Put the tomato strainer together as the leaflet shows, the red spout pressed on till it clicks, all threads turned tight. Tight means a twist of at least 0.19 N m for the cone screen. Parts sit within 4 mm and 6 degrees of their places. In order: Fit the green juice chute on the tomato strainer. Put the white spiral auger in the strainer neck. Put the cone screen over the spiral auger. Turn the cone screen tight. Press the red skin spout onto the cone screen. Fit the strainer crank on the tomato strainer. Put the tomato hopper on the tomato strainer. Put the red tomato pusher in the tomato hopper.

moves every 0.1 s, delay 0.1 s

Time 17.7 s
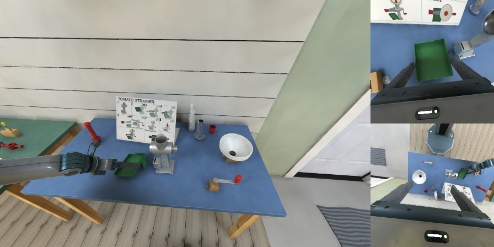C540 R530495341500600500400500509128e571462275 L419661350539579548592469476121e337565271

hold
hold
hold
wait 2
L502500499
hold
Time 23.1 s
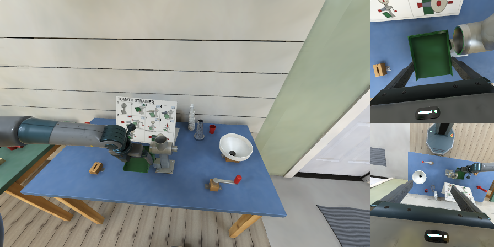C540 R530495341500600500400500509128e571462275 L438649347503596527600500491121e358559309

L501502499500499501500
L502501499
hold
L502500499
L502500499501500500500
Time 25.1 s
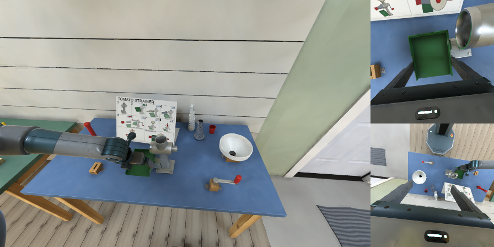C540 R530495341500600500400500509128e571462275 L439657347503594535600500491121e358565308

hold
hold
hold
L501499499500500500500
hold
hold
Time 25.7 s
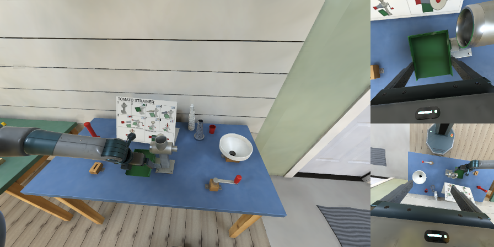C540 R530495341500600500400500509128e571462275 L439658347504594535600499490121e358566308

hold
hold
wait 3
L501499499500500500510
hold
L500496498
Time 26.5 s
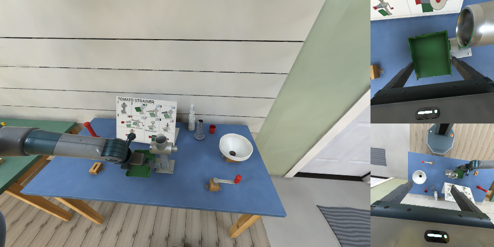C540 R530495341500600500400500509128e571462275 L439658347504594535600499490128e358566308

L500485494500499501500
L499473490
L499465487
L497464493
L490471516
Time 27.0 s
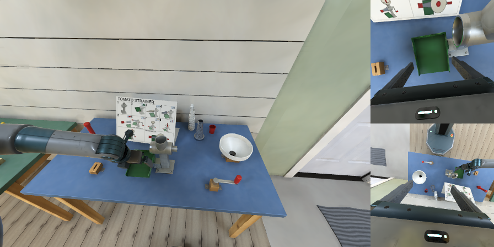C540 R530495341500600500400500509128e571462275 L438649344503594535600500491128e356563306

L483479543501500501460
L479486562501500501460e500486501
L483488567502500500460e505487506
L496486564503499500473
L512485556505499500500
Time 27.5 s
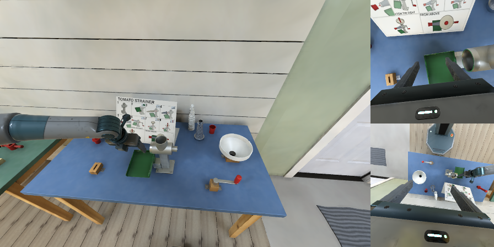C540 R530495341500600500400500509128e571462275 L432642363503593536600500491074e355557305

L533482547507499500500
L550481538508499500500
L564480532510498500500e550495546
Re497502504 L572479528511498500500
L576479526511498500500
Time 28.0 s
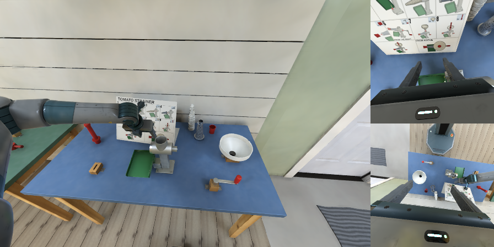C540 R530495341500600500400500509128e571462275 L448635382502589545600501493071e368555319

L577479524511499500500
L577478524511499499500
L577479525510499499500
L573482530510498499500e569498529
L568485537510498499500
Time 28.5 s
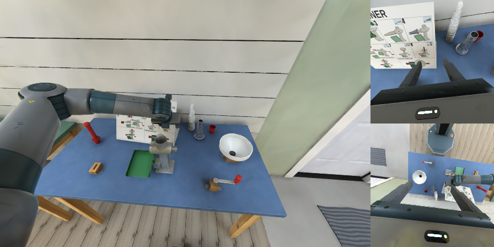C540 R530495341500600500400500509128e571462274 L480627393501582557600501496071e395553336

L561491545510499499500
L553496553509499499500
L545501561509499499500
L538503563508499499500
L529505552507500500500
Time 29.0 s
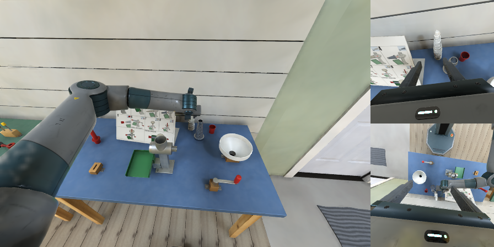C540 R530495341500600500400500509128e571462274 L504624414501574567600501499071e422555344

L519503538
L510501521
hold
hold
hold
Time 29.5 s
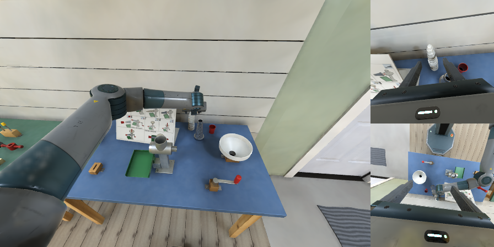C540 R530495341500600500400500509128e571462274 L511626426500571570600501498071e434558345

hold
hold
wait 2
L498499499
hold
hold
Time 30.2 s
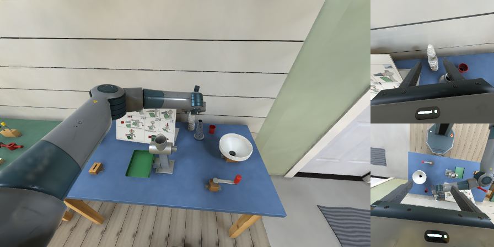C540 R530495341500600500400500509128e571462274 L510626427501571571600501498071e434559345

hold
L500500500
L500505505
L500512512501500499500
L500522522
L500529529501501499500
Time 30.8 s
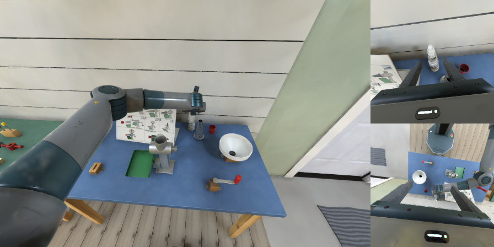C540 R530495341500600500400500509128e571462274 L510628429501571571600500498071e435560345

L501532531
L500529529
L501524524
L500518519
L500513512
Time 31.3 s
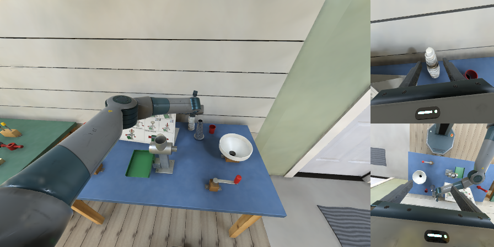C540 R530495341500600500400500509128e571462274 L510640441502571571600500498071e443569344

L499507508
hold
L500501500500500500500
hold
L500499499500500500460
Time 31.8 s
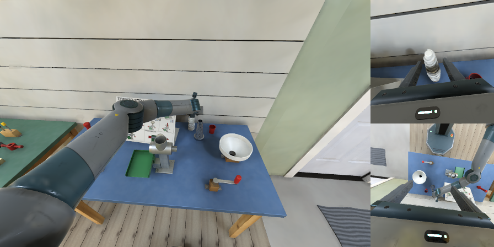C540 R530495341500600500400500509128e571462274 L510644445502570571600500498071e447572343

L500499499500500500460
L499499499500500500469
hold
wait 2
R499514496500500500460e513506506 L500482498500500499500
R499531493500500500460e529511510 L500464496501499497500
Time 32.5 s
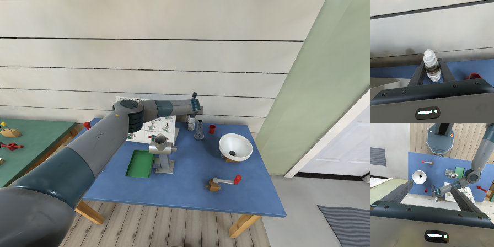C540 R530495341500600500400500509128e571462274 L511644445502570571600500498042e447572343

R498553489500500500460e546519517 L502443491503498489500
R496566486500501501460e549521517 L505431484504497480500
R491574484499504503466e547526521 L505424479505496472500
R484576483498506505500e538526521 L502422475505496468500
R476576483497509507500 L495429472504497469500
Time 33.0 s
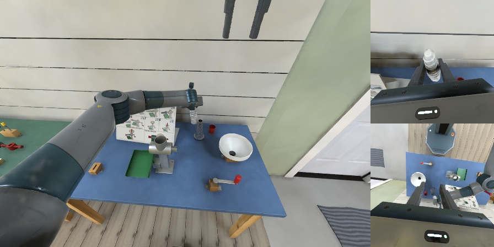C540 R528516337500600500401500511050e587468278 L512623441512566574598481500042e433562344

R471575483496512508500 L486439470502498472500
R468575483495514509500e515525526 L473454467501499476500
R467574483495515510500e513528529 L461467465501499480500
R467574483494515510500e508527530 L449483462501499485500
R467574483494515510500e502525529 L440494460500500489500
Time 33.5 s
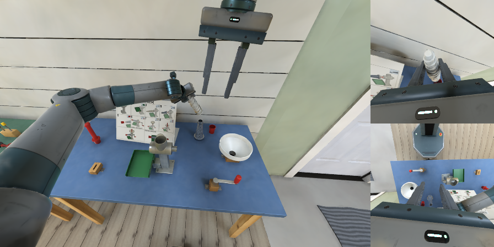C540 R517548331489599495404491527050e596477287 L505600429533555577584446503042e406560340

R467574483493515510500e496524529 L433501459500500492500
R467574483493515510500e492524530 L430505458500500493500
R467574484493515509500e487526532 L429507458500500494500
R468574484492515509500e482527534 L429507458499500494500
R468575485492515509500e478530535 L430508459499500493500
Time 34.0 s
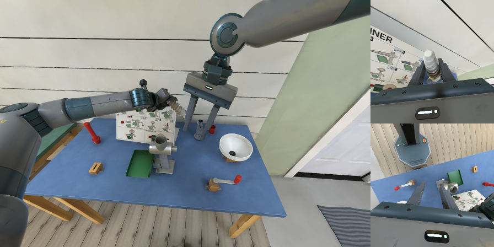C540 R504580325474596490414482549050e595487298 L478600412540550577576435503042e374565323

R468574485491515509500e473532536 L431510459499500491500
R468574484491515509500 L433514459499500488500
R469574484491515508500 L434517459499500486500
R470573482488517509500 L436521460498501483500
R472568482486519510500 L440523462498502481500
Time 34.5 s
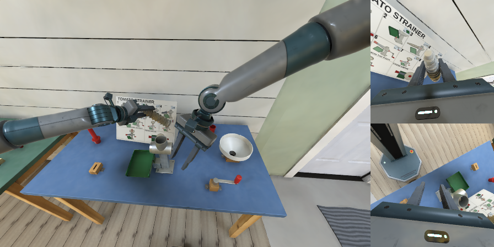C540 R490611318460590485429481568050e583499313 L449605396546545576566425504042e349568295

R479555483485518510500 L450521468497502482500
R485542485486516509500 L462519474497501485500
R490532486487515508500 L471516479497501487500
R491527487487514508500 L474516482498501487500
R492523488489512507500 L474516482497502487500
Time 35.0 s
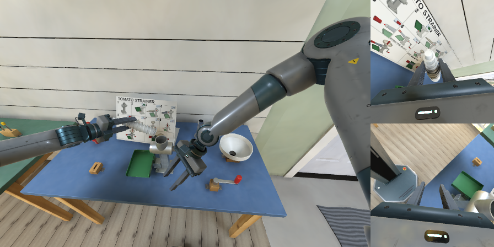C540 R481634312444580478450489586050e579520325 L429614384558535574546412506042e337568271

R494517491491509505500 L475517482497502487500
R496512493493507504500 L475517482497502486500
R497510494494505503500 L476517483497502486500
R497508494495505503500 L473518482496503485500
R498506496 L466524477494504481500
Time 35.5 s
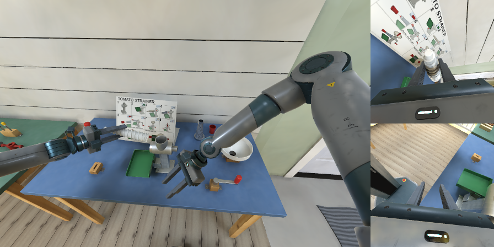C540 R478641308436573476463498593050e583534328 L418622377566526570528404509042e335568262

R500502497498502501500 L463530471493505478500
L478526474494505481500
R500499499 L497517480496504487500
L509507489
L508502495
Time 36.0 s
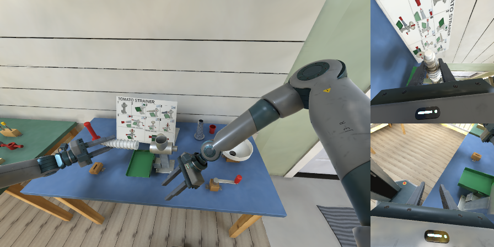C540 R477643307434571476466500594050e585537329 L407632368576513564503401516042e335571261

hold
L501499498500500499500
hold
R501499499 L501499499
hold
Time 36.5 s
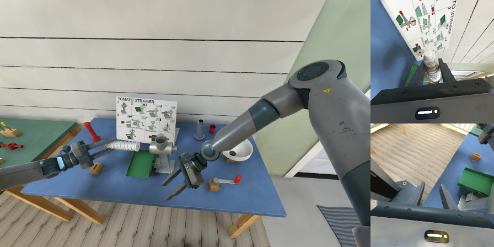C540 R477643307434571476466500594050e584537329 L408633367576512563501402517042e335572261

hold
hold
R502498498 L503497499
hold
hold
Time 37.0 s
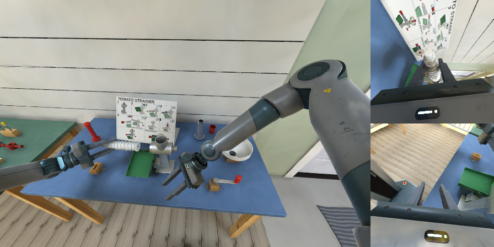C540 R477643307434571476466500594050e585537329 L409633367576512564501402517042e335572261

R501499498
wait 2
L510498498
L520499497
L532499496
L538499496
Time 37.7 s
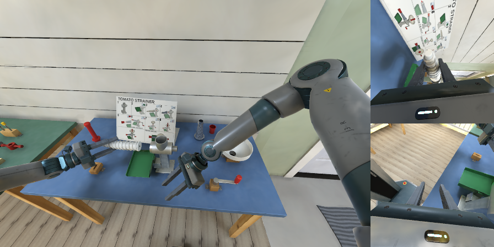C540 R478643307434571476466500594050e585537329 L411633367576512564501402517042e335572261

L539498496
L537498495
L539499495
L544498495
L550499495
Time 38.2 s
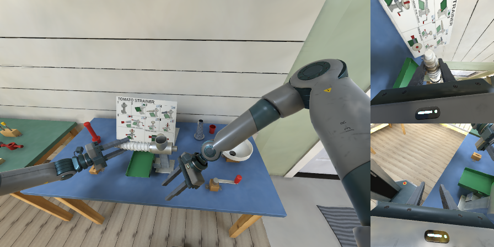C540 R478643307434571476466500594050e585537329 L427633366576512564501402517042e336577264

L552498495
L548498494
L541498495
L531499495
L521499496
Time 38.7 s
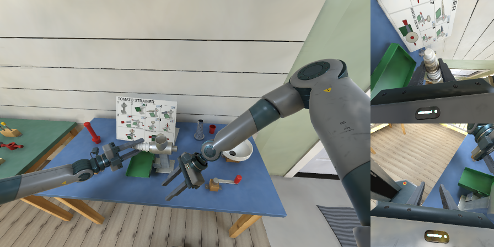C540 R477643307434571476466500594050e584537329 L446633364576512564501402517042e340588267

L513499497500501500500
hold
hold
hold
L502498498500500500529
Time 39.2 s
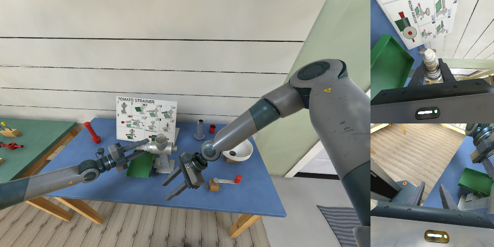C540 R477643307434571476466500594050e584537329 L451633364577512563501402517042e342593267

hold
hold
L501499499
L494498493
L482496483
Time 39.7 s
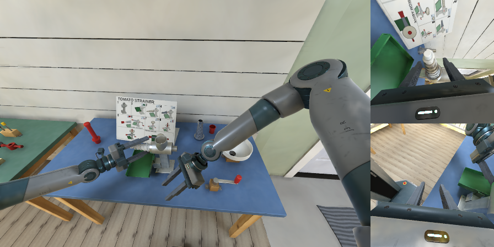C540 R477643307434571476466500594050e584537329 L451633363577512563501402518071e342593267

L471494473
L465493467
L467492470494499499500
L475491479483497496500
L485490489471495493500
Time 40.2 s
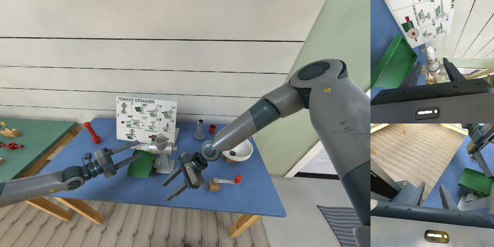C540 R477643307434571476466500594050e585537329 L440631354576513563501402519071e336579261

L492490496463492490500
L496490500458489489490
L497490500456486489500
L497489500456484490500
L497489499458482491500
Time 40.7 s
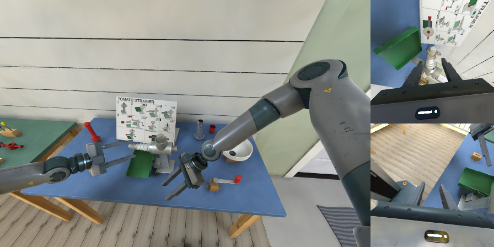C540 R477643307434571476466500594050e585537329 L435628353572536560484425564061e333566257

L496489499460480492500
L492489502460477492500
L485489506461475493500
L472487512463473494500
L462487518465473495500
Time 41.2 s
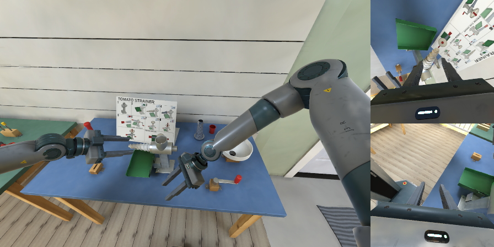C540 R477643307434571476466500594050e584537329 L432624354561561550454476585061e334564259

L457487523467472496500
L462490525468471497500
L480495525469468499500e516523546
L501501523469466501500
L523506520470463502500
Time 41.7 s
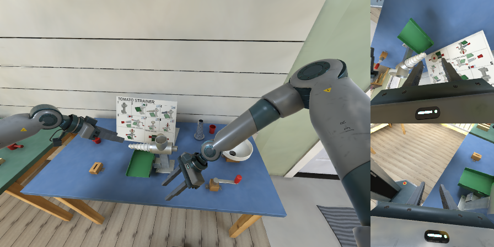C540 R478643307434571476466500594050e585537329 L417620363547580537422517561061e337569268

L537510518471461504500
L545512517473459505500
L547512517475458507500
L548511516477457509500
L547511515479457510500
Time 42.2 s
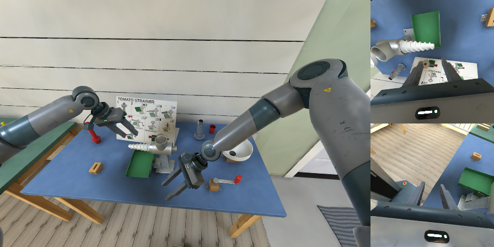C540 R477643307434571476466500594050e584537328 L430624371527594520404527500061e354581299

L547510514481457512500e569502565
L543509513484460512500e563489556
L534506510489468511500e550480543
L523503507493478508500e533480528
L512501503497487505500e518486515
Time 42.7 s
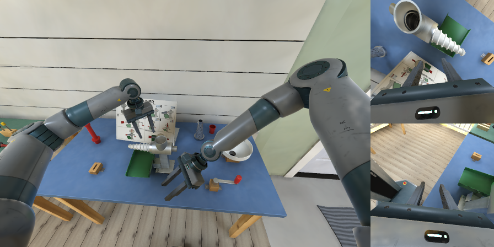C540 R477643307434571476466500594050e584537328 L448629377504600502419505441061e379580324

hold
hold
hold
hold
hold
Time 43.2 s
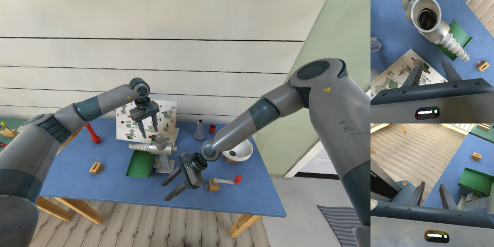C540 R477643307434571476466500594050e584537328 L450629378500600500426500432061e384576328

hold
hold
L500499499
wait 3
B500500498
B502500489
B505501474
B509501458
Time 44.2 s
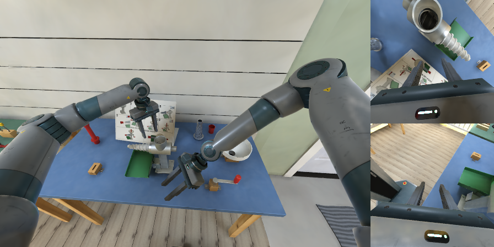C540 R477643307434571476466500594050e584537329 L450629378500600500426500432061e384576328

L503500500 B511501446
B513502437
B514502433
B514502433
B512501437
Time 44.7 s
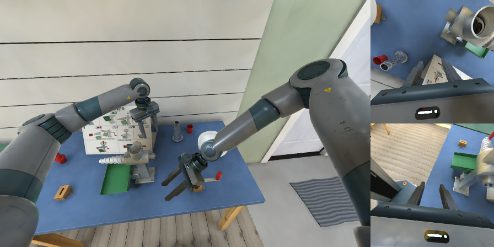C540 R477643307434571476466500594050e584537328 L451629378500600500426500433061e384576328

B510501445
B508501457
B506501472
B503500488
hold
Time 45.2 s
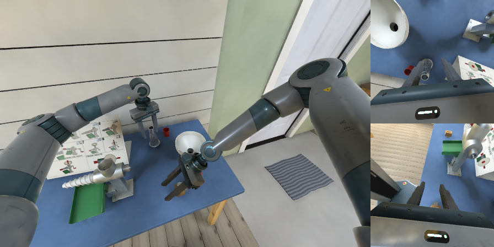C540 R477642306433571476466500594050e583536328 L450629378499600500426499433061e383576327

hold
hold
hold
hold
L497499512
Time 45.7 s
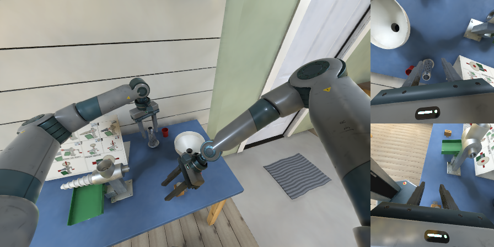C540 R477643307434571476466500594050e584537329 L450629378500600500426500433061e384576328

L492499526
L487499543
L485501551
L488509542501501500500
L493518527
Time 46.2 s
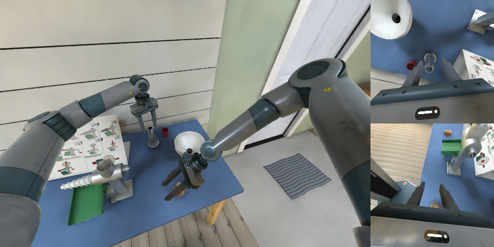C540 R477643307434571476466500594050e584537328 L447630390500600499426500433061e388575331

L496528512
L499536503
L500539500
L500539499
L501529499
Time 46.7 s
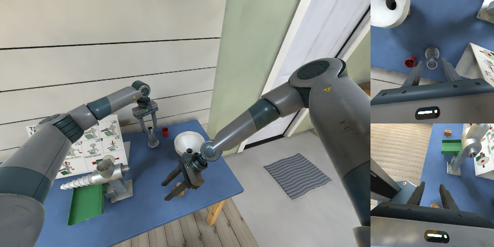C540 R477642307434571476466500594050e584536328 L445641397500600500426500433061e391579331

L500518499
L501508499
hold
hold
L501499499500500500460
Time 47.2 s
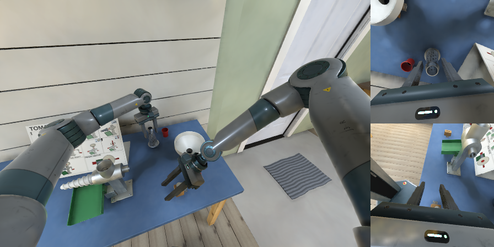C540 R477643307434571476466500594050e584537328 L445650397500600500426500433061e392583330

L500499499500500500460
L500498499500500500460
L501498499500500500461
hold
hold
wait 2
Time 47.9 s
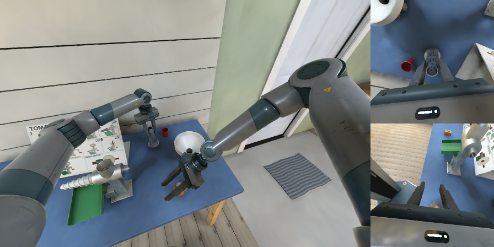C540 R477643307434571476466500594050e584537328 L445650397500600500426500433039e392583330

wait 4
L500482497500498500500
L498466494501495498500
L492454485502485493500
L484453473502473488500
L478453464501463482500
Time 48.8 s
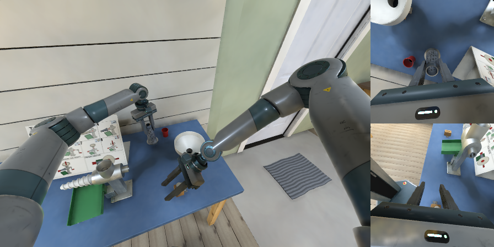C540 R477643306434571476466500594050e583536328 L443640395504600502433504426039e388580329

L474453458500458479500
L472454456497456477500
L470455456494456475500
L467459456492457475500
L463463457490459475500
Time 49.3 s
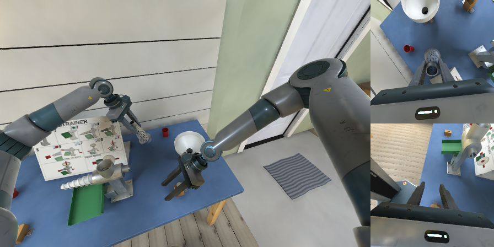C540 R477643307434571476466500594050e584537328 L432621378531594511490515402039e362578309

L458469458488462475500
L453475459487465475500
L448482461486468475500
L444487462485470476500
L439493464484472477500
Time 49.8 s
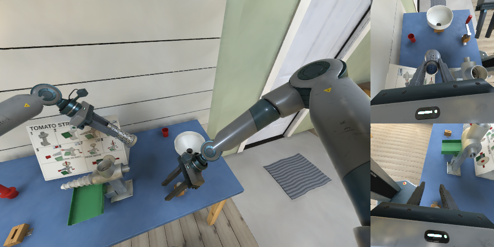C540 R477643307434571476466500594050e585537329 L413611362555581518543491410039e340571278

L434497466484473478500
L431501466483475478500
L429503467483476479500
L429504466482478478500e497475467
L430504466481479478500e499485478
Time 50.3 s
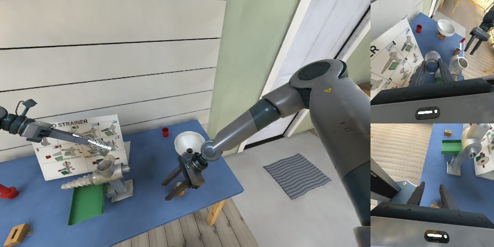C540 R478643307434571476466500594050e585537329 L385611348572565524563453438039e332552250

L431504466480481477500
L434506464479482477500
L441507462477483476500
L449510458475483474500
L460514454473484472500
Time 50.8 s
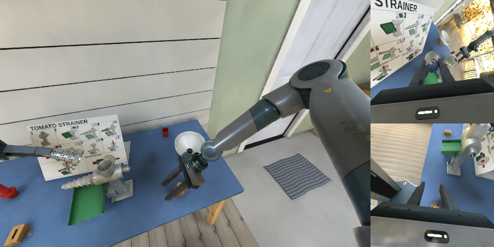C540 R478643307434571476466500594050e585537329 L357614334584546528553419475039e332547243

L470518450471486470500
L482522446468488468500
L490526443466490466500
L497528440464492465500
L502528441465494466500
